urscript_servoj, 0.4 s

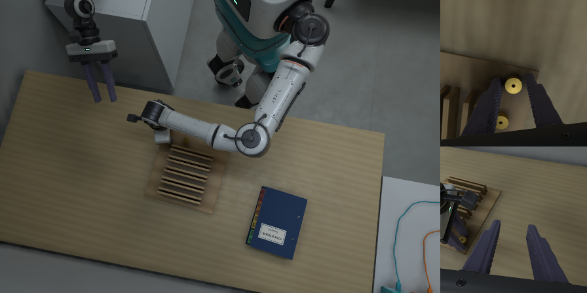R joints 114 25 -128 86 -28 21 -35, 606 12 225, 34 69 -64, 84 -53 -13, 41. L joints 79 32 -95 86 -99 79 28, 500 160 22, 0 0 -100, -46 -89 0, 37. Torso joints 373. Base. Camera 476 479 1106, -10 -16 -98, -84 54 0
servoj([1.9863, 0.4450, -2.2352, 1.5009, -0.4871, 0.3628, -0.6150]) # right
rq_move(174) # right
servoj([1.3748, 0.5620, -1.6561, 1.5016, -1.7226, 1.3741, 0.4839]) # left
rq_move(180) # left
set_torso([0.373])
set_base([0.000, 0.000, 0.0000])

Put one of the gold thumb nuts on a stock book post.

servoj([1.3827, 0.5649, -1.6523, 1.5085, -1.7172, 1.3828, 0.4859]) # left
rq_move(254) # left
set_base([0.000, 0.000, -0.0002])
